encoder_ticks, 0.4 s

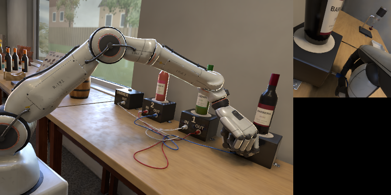R joints 34 37 70 -57 66 71, 631 -505 27, 15 -4 -99, -22 -97 0, 0, tips 25 54 154, 26 80 156, 9 64 88, -14 60 79, -31 60 72. Torso joints 339. Base. Camera -134 -574 348, 81 55 -21, 58 -80 13
2432,2473,2843,1405,2803,2859,0,25,54,154,26,80,156,9,64,88,-14,60,79,-31,60,72,339,0,0,2048

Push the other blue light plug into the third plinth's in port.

2429,2483,2828,1405,2807,2857,0,27,75,143,30,61,144,9,64,88,-14,61,79,-31,60,72,339,0,0,2048
